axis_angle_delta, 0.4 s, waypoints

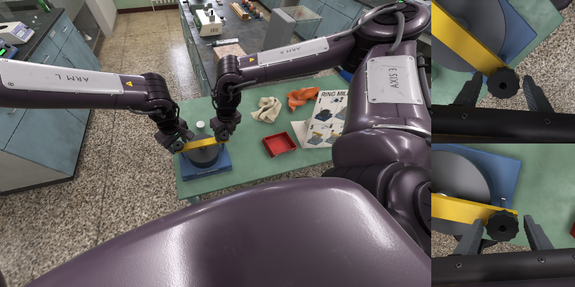R 429 -181 186, 0 0 -100, 20 -98 0, 58. L 449 15 186, 0 0 -100, -53 85 0, 58. Base. Head -20 59. Camera 120 -26 696, 48 -18 -86, -35 -94 0

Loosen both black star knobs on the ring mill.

right position: 0.0 0.0 0.0; rotation: -0.01 0.00 -1.00 51.1
left position: 0.1 0.0 0.1; rotation: 0.00 -0.01 -1.00 50.6
base: 0.0 0.0 0.0
